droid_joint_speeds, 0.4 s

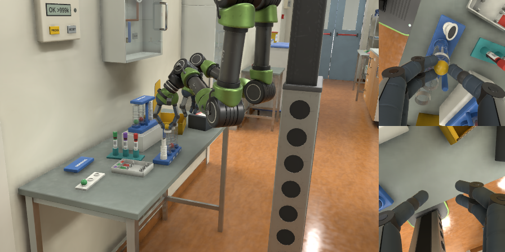R joints 23 -9 119 35 -106 95, 396 -306 141, 3 -13 -99, -31 -94 11, 39, tips 0 -28 145, 12 27 146, -12 27 146. L joints -48 1 110 -37 -93 -118, 399 -33 151, 0 0 -100, 93 37 0, 13, tips 0 17 145, 12 -14 146, -12 -13 146. Torso joints 704. Base. Camera -166 1354 593, 31 -91 -28, -94 -33 3

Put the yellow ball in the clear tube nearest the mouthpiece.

[0.00, 0.00, 0.00, 0.00, 0.00, 0.00, 0.69, 0.000, 0.000, 0.000, 0.000, 0.000, 0.000, 0.000, 0.000, 0.000, 0.00, 0.00, 0.00, 0.00, 0.00, 0.00, 0.88, 0.000, 0.022, 0.006, 0.000, -0.017, 0.004, 0.000, -0.017, 0.005, 0.000, 0.000, 0.000, 0.000]
